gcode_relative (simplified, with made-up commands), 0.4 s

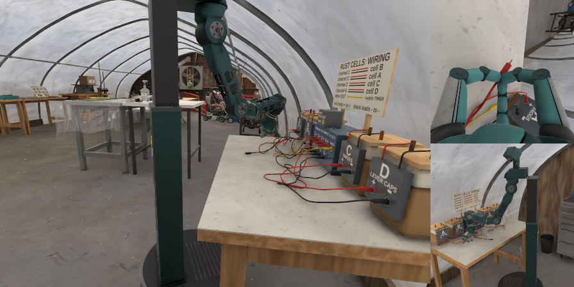R 510 200 62, 34 64 -69, 75 26 60, 3, tips 0 -12 136, 6 4 134, -8 5 137. Base. Camera -205 -926 327, 31 92 -25, 95 -32 2

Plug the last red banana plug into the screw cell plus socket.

G91 G1 X22.2 Y-31.5 Z14.9 A0.7 B1.9 C-25.6 S0.0
